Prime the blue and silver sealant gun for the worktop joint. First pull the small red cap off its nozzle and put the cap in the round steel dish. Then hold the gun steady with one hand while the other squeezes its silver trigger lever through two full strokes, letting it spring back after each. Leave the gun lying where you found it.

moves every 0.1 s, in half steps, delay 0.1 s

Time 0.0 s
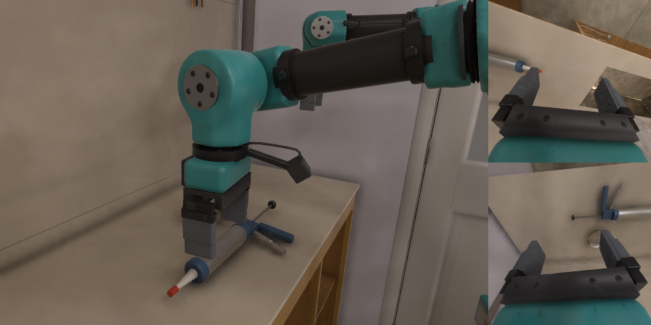C517 R547536499500600500464500407094 L494559360499600500464500407094

hold
L500506512500494498500
L500514531500484498500
L501524557501472496500
L502532580504460493497
L503540597504452491500
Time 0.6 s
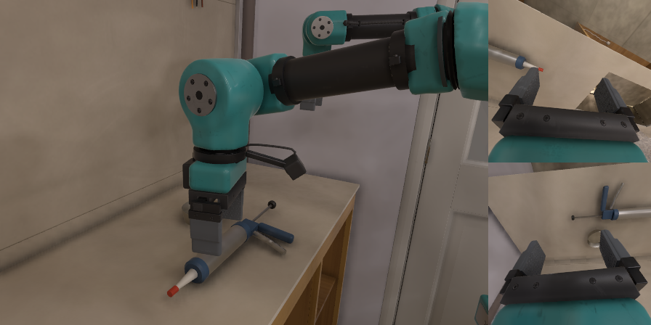C517 R547536499500600500464500407094 L494564372503600502484502401091

L504542601504450491500
L502544602502450492500
L502544602502448492500
L503544605504448491500
L501544604506448491497
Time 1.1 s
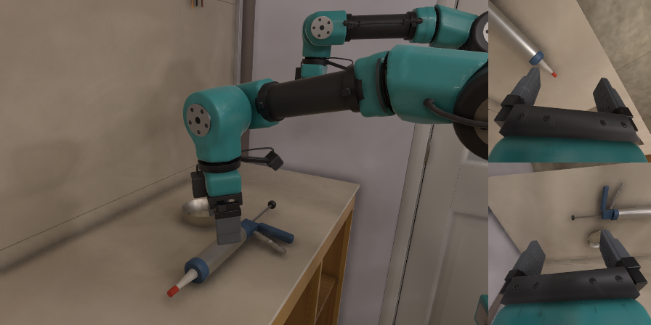C517 R547536499500600500464500407094 L494575399509599508532504405091

L501544606504448491500
L501544604504448493500
L502544602504448493500
L501546604504448491500
L500552600504452493500
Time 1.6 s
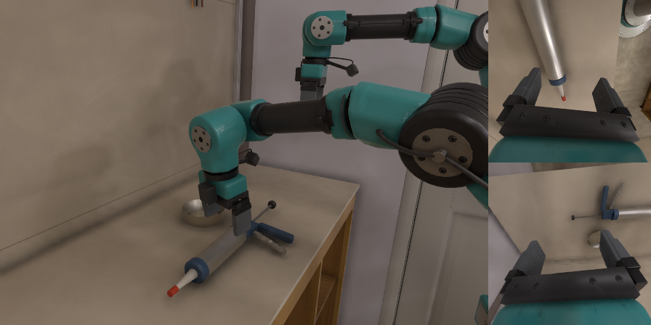C517 R547536499500600500464500407094 L494587428512598516573502432088

L501558594504458493497
L501554576503466495497
L499542553503478496500
L498524528502488500500
L498512510
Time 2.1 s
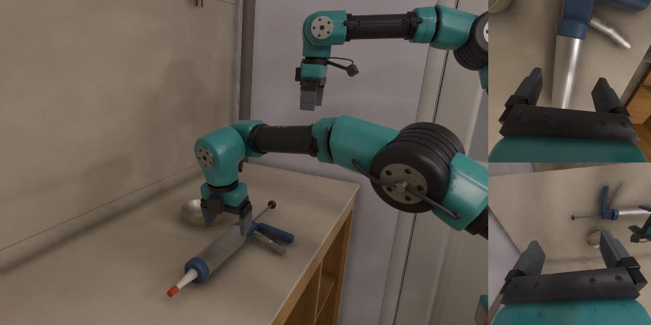C517 R547536499500600500464500407094 L494599446511597521589500454085

L500500502500500500500
L500500500
hold
L498514498
L498536500500500500496
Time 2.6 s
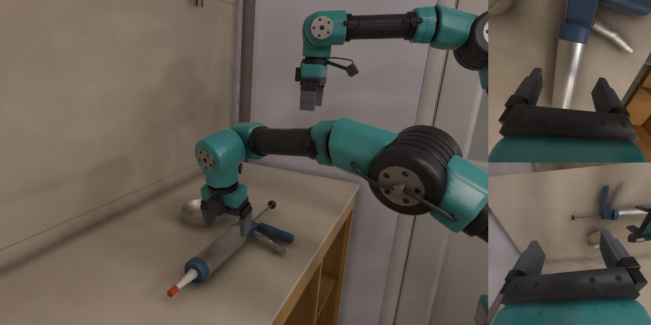C517 R547536499500600500464500407094 L494600446511597521589500454085

L498556502
L496564501500500500489
L498560502
L500540502
L500520500
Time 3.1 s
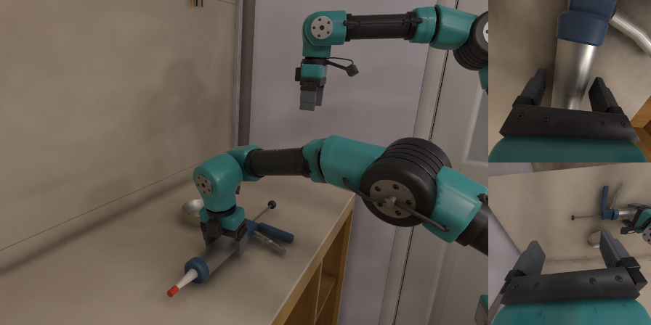C517 R547536499500600500464500407094 L493615446511597521589500454074

hold
L500502500
L500500500500500500460
L500500500500500500460
L500500500500500500460
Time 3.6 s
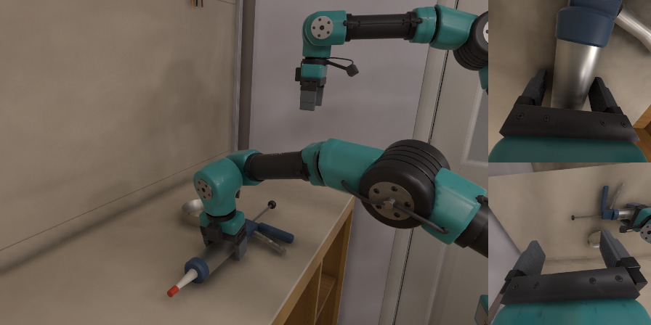C517 R547536499500600500464500407094 L493616446511597521589500454063

L500500500500500500460
L500500500500500500460
L500500500502500500490
L500500500502500500490
L500500500500500500490
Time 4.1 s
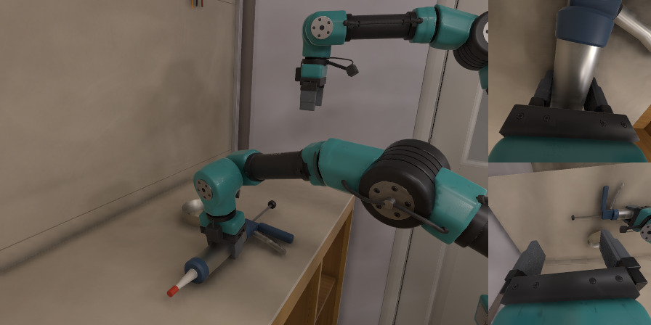C517 R547536499500600500464500407094 L493616446511597521589500454050

hold
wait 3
L500478500502502502500
L502456498502508502500
L506446489500522500500
L512458480498536498500
